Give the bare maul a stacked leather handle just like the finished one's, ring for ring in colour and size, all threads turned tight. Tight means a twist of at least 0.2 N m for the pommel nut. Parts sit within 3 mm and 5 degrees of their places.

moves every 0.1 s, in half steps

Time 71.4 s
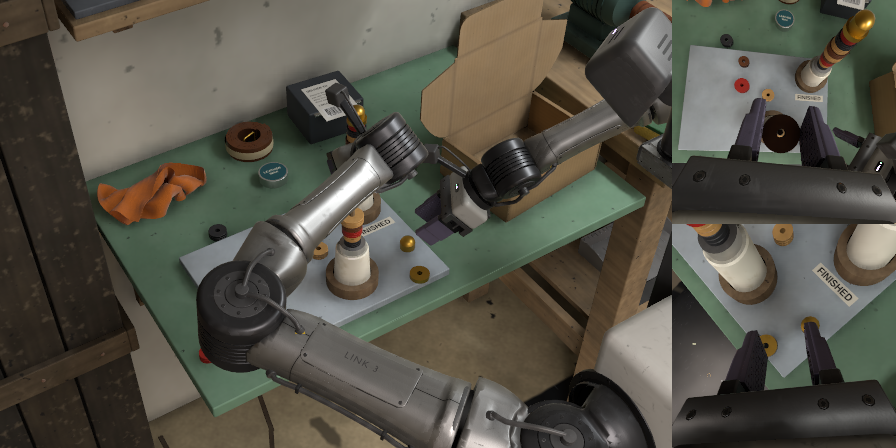C544 R533773534430571503504500600040e639707543 L502733526468571563589500545036e471706429

L500518500
L501524498
L500526500
L500516500e500500500
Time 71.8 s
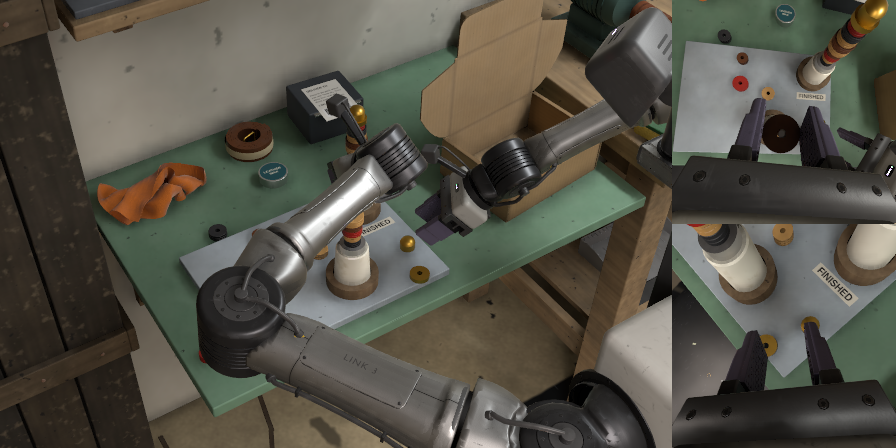C544 R533773534430571503504500600040e639707543 L502738526468571563589500545036e471709429

L500506500
hold
hold
L500510500
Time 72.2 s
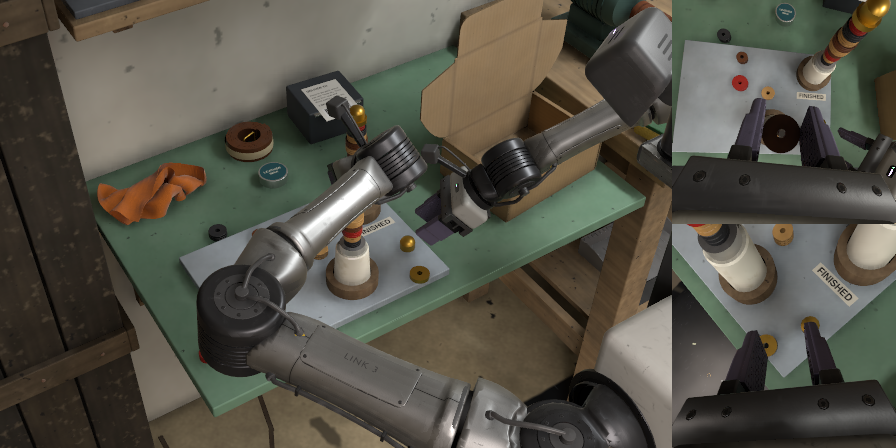C544 R533773534430571503504500600040e639707543 L502739526468571563589500545036e471708429

L500522500
L500540500
L500552500
L500550500
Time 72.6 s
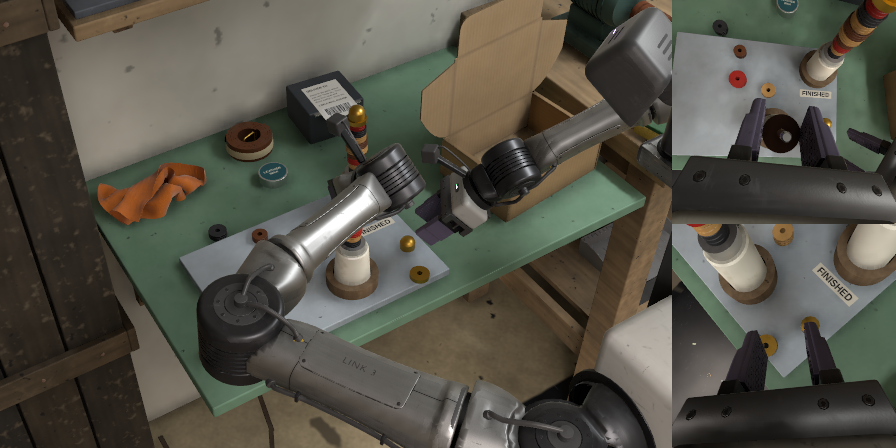C544 R533773534430571503504500600040e639707543 L502748526468571563589500545036e471712429

L500534500
L500518500
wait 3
R500500500500500500520 L500500500500500500513
L500502500
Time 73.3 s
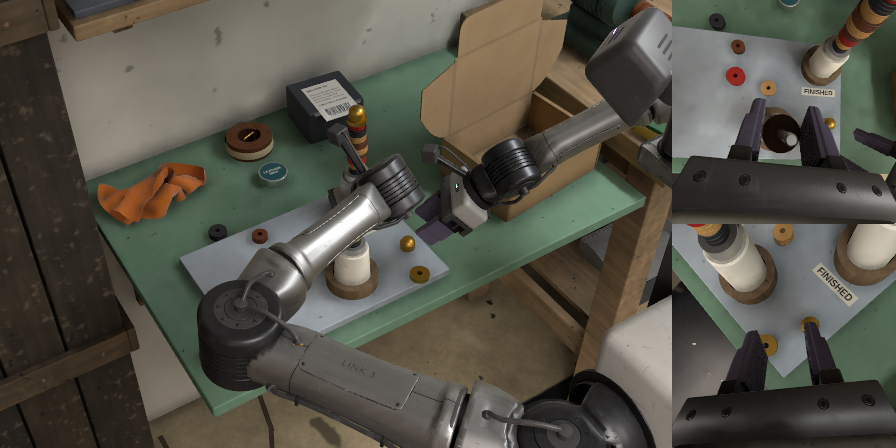C544 R533773534430571503504500600040e639707543 L502751526468571563589500545036e471715429

hold
hold
hold
L499498497
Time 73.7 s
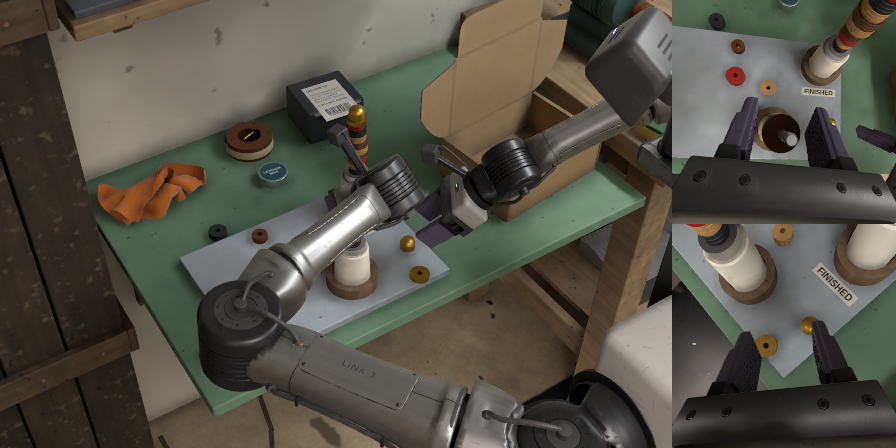C544 R533773534430571503504500600053e639707543 L502751526468571563589500545049e471715429

R499504494500498500500 L503492492500502500500
R494510487500494500500 L505484482500508500500
R491520474500488500500 L503478463502516501500
R486526467500482500500 L497474447502526501500e475488430
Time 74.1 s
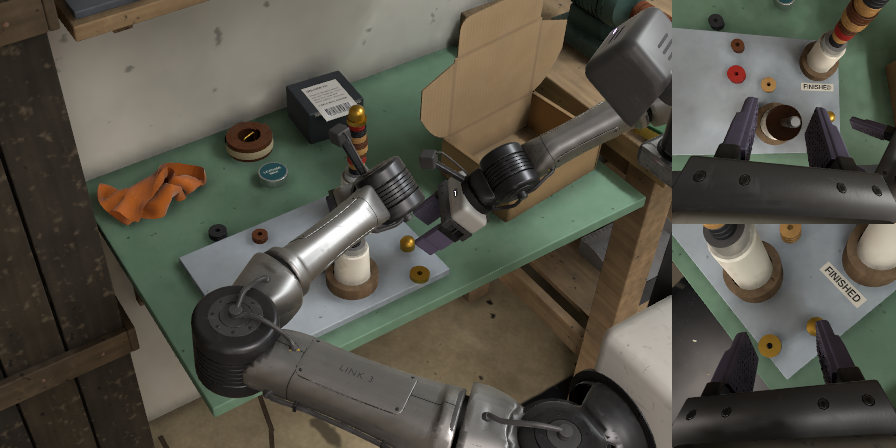C544 R532775532430571501501500600060e638708543 L503749523470571564591500541049e469714425

R484530463500478500500 L483482443503534499500e472488409
R484528466500478500500 L466494451503540499500e475500404
R489522476500486500500 L449510468502548501500
R495516489500494500500 L443520491503552499500
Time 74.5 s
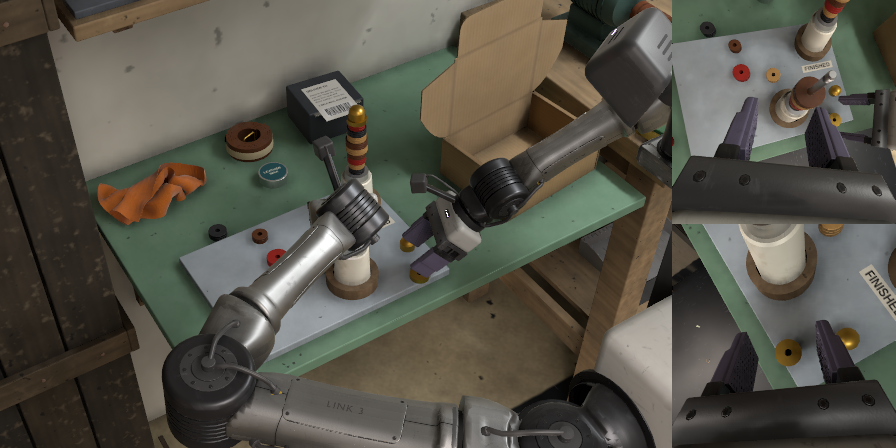C544 R529781524430571490485500599060e632709542 L496747512491569572599500512049e463714406

R498510499e492500497 L448528513503552499500e493506464
R500504500500498500500 L458528527504550501500e499506497
L467528535504548501500e502514518
L475532541504550501500e503540538
